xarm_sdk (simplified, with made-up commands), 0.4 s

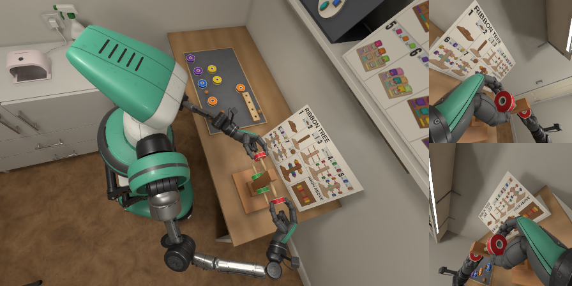R 456 -402 1029, 4 100 3, 98 -3 -19, 46, tips 15 14 124, 23 75 125, 6 76 125, -10 43 56, -22 42 51. L 458 -198 1027, 1 -100 5, -98 0 20, 47, tips 14 -14 124, 24 -76 125, 6 -76 125, -10 -42 56, -22 -42 51. Base. Camera 92 -413 1783, 24 37 -90, 94 -30 13
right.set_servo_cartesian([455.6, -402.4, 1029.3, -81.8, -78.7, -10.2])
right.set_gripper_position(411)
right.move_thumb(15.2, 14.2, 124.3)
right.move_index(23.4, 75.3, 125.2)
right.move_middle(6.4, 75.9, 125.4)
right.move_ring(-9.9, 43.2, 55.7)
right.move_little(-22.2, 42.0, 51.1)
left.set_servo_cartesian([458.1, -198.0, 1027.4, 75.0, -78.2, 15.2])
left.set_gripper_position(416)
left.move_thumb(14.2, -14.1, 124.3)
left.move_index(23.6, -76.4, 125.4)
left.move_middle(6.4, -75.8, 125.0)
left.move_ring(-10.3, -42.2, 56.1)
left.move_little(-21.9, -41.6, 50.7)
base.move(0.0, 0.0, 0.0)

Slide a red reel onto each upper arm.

right.set_servo_cartesian([456.1, -392.8, 1029.7, -81.7, -78.6, -10.2])
right.set_gripper_position(278)
right.move_thumb(16.1, 27.7, 122.6)
right.move_index(22.9, 68.9, 124.2)
right.move_middle(6.2, 67.5, 123.4)
right.move_ring(-10.0, 42.5, 55.8)
right.move_little(-21.6, 41.2, 50.8)
left.set_servo_cartesian([458.2, -205.9, 1027.7, 75.3, -78.2, 15.0])
left.set_gripper_position(286)
left.move_thumb(14.9, -28.1, 122.3)
left.move_index(22.9, -70.5, 124.6)
left.move_middle(6.4, -67.9, 123.1)
left.move_ring(-10.5, -42.4, 56.0)
left.move_little(-21.5, -41.7, 50.6)
base.move(0.0, -0.2, 0.0)
